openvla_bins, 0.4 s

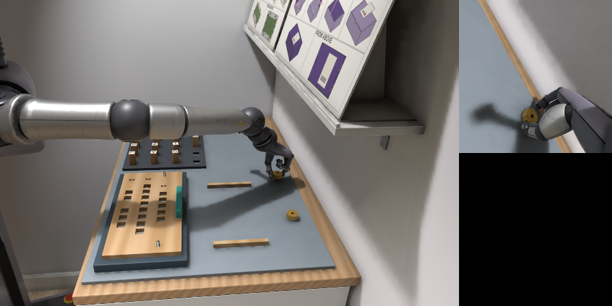R 133 58 1019, -3 89 46, 93 -15 33, 12, tips 13 23 104, 13 58 105, 5 37 54, -8 34 49. Base. Camera 552, 3 -88 -47

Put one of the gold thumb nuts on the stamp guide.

121 100 102 128 121 124 0 128 128 128 128 128 128 128 128 127 128 128 127 128 128 128
